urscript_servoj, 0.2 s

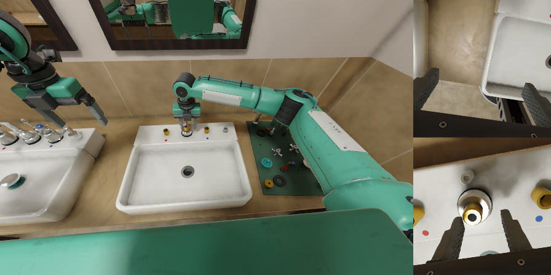R joints 81 12 -83 87 81 -91 73, 599 57 155, 1 3 -100, 1 -100 -3, 49. L joints 102 68 -77 122 -73 108 -123, 455 345 343, -1 -1 -100, 0 -100 1, 110. Torso joints 643. Base. Camera 145 13 628, 63 -6 -78, -8 -100 1
servoj([1.4212, 0.2124, -1.4550, 1.5195, 1.4075, -1.5935, 1.2819]) # right
rq_move(142) # right
servoj([1.7830, 1.1846, -1.3454, 2.1258, -1.2756, 1.8862, -2.1458]) # left
rq_move(0) # left
set_torso([0.643])
set_base([0.000, 0.000, 0.0000])

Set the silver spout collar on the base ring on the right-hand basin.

servoj([1.4248, 0.2185, -1.4553, 1.5327, 1.4134, -1.6025, 1.2884]) # right
rq_move(131) # right
servoj([1.8031, 1.1609, -1.3377, 2.1610, -1.2549, 1.8946, -2.0847]) # left
set_torso([0.645])
set_base([0.003, 0.000, -0.0002])
